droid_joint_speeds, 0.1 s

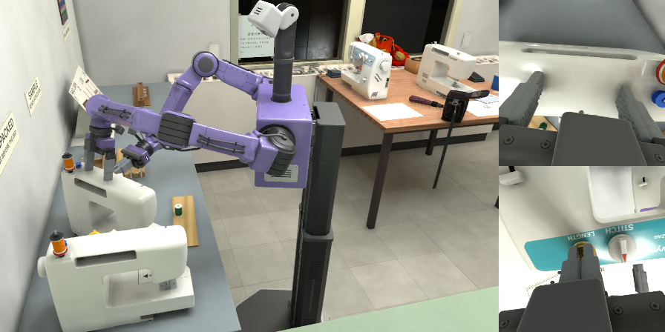R joints 122 -5 17 92 140 -54 32, 616 50 220, 54 80 -25, -83 56 0, 6. L joints 112 16 63 63 71 103 -116, 634 150 278, 13 22 -97, 81 -58 -2, 94. Torso joints 825. Base. Camera 113 1308 973, 2 -87 -49, -100 -3 2

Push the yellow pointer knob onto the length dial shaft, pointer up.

[0.02, 0.12, -0.05, 0.05, -0.28, -0.12, 0.15, 1.00, 0.15, -0.02, 0.00, 0.02, 0.02, 0.14, -0.06, 0.00, 0.000, 0.000, 0.000, 0.01]
